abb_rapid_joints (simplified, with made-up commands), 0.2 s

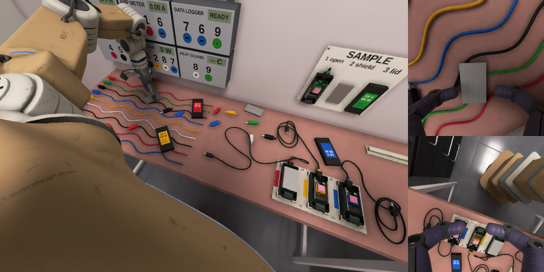R joints 135 36 -112 132 -70 30 55, 290 -234 206, 0 0 -100, -64 77 0, 27, tips 0 -22 130, 0 21 130. L joints 99 63 -128 51 -68 22 -24, 349 638 24, 0 0 -100, 26 96 0, 49, tips 0 33 131, 0 -32 131. Torso joints 603. Base. Head 42 54. Camera 71 51 526, 43 39 -81, 67 -74 0
T_ROB_R: MoveAbsJ [134.8,35.7,-112.2,132.0,-69.7,29.8,55.1], v10, fine, tool0;
T_ROB_R: g_MoveTo 27.2;
T_ROB_R: Set_thumb [0.0,-22.3,129.7];
T_ROB_R: Set_index [0.0,21.5,130.2];
T_ROB_L: MoveAbsJ [99.1,62.8,-128.3,51.0,-67.6,22.1,-23.9], v10, fine, tool0;
T_ROB_L: g_MoveTo 49.0;
T_ROB_L: Set_thumb [0.0,33.3,130.8];
T_ROB_L: Set_index [0.0,-32.2,130.7];
Set_torso [603.5];
Set_base [0.0,0.0,0.0];
Set_head [42.0,54.0];

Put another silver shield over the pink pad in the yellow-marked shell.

T_ROB_R: g_MoveTo 26.8;
T_ROB_R: Set_index [0.0,21.0,130.2];
T_ROB_L: MoveAbsJ [99.5,63.3,-127.9,52.2,-67.9,21.3,-23.5], v30, fine, tool0;
T_ROB_L: g_MoveTo 49.1;
T_ROB_L: Set_thumb [0.0,33.3,130.9];
T_ROB_L: Set_index [0.0,-32.5,130.8];
Set_base [-0.1,0.1,0.0];
